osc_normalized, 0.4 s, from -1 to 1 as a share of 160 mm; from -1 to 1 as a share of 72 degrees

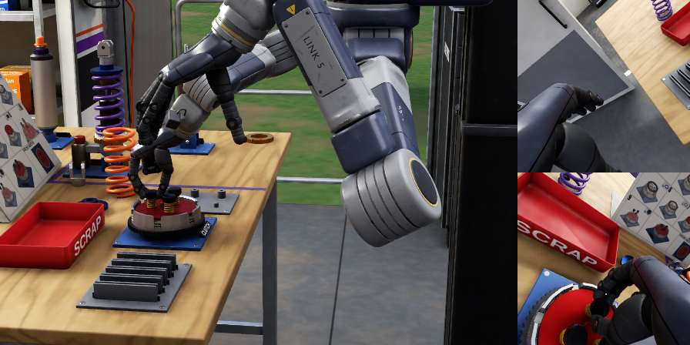R 501 -113 86, 0 0 -100, 99 -15 0, 16, tips 15 32 124, 24 63 125, 6 63 125, -10 40 62, -21 40 56. L 304 369 328, 0 0 -100, -100 0 0, 96, tips 15 12 123, 21 -106 124, 4 -106 125, -13 -107 122, -28 -104 102. Base. Camera 61 1433 603, 14 -95 -29, -99 -15 -1

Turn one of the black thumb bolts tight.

[0.004, 0.008, 0.006, 0.006, -0.004, -0.499, 1.00, 0.005, 0.015, -0.006, 0.003, 0.005, 0.004, -0.001, -0.014, -0.005, 0.001, 0.000, -0.015, -0.003, -0.001, -0.010, 0.003, 0.006, -0.003, 0.000, 0.000, 0.000, -1.00, 0.000, 0.000, 0.000, 0.000, 0.000, 0.000, 0.000, 0.000, 0.000, 0.000, 0.000, 0.000, 0.000, 0.000, 0.000, 0.000, 0.000, 0.000]
